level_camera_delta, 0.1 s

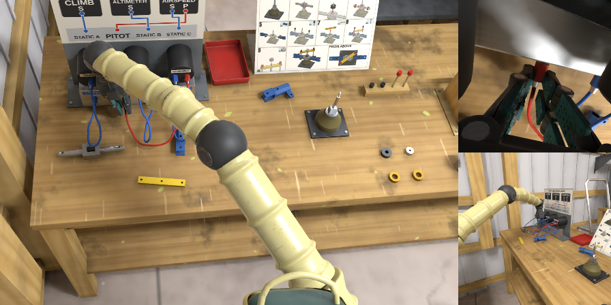R -218 1296 940, 19 98 2, 97 -19 12, 15. Camera 1354, 7 85 52, 100 -9 0

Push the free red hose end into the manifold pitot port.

R499501503500499500485
